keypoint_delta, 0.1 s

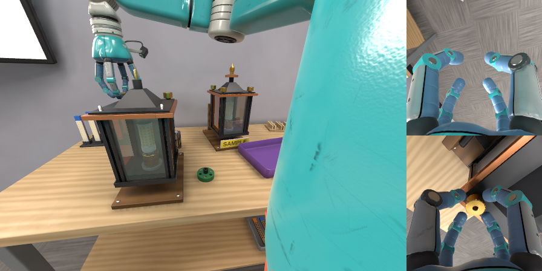R -223 46 389, 0 100 0, 18 0 -98, 34, tips 0 -24 123, 24 0 123, 0 24 123, -24 0 123. L -344 -19 -260, -1 100 -2, 60 -1 -80, 41, tips 0 27 124, 27 0 123, 0 -28 123, -27 0 123. Base. Head -57 24. Camera 1075, 0 41 91, 100 0 0

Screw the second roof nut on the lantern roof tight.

R500500501484501483517501515t500506500i495500500m500495500r506500500 L500500500i500500500m500499500r500500500 B500500500 E501500
